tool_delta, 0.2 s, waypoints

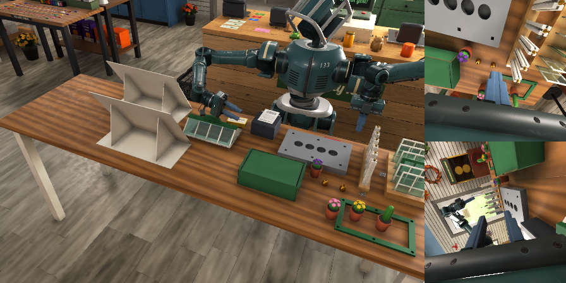R 110 776 1182, 86 25 -45, -22 97 13, 33. L 565 720 1001, -7 98 -16, 91 0 -41, 0. Base. Camera 960, 0 62 79, 100 0 0

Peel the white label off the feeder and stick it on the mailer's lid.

R500500500500500500500 L500500500500500500500 B498502500
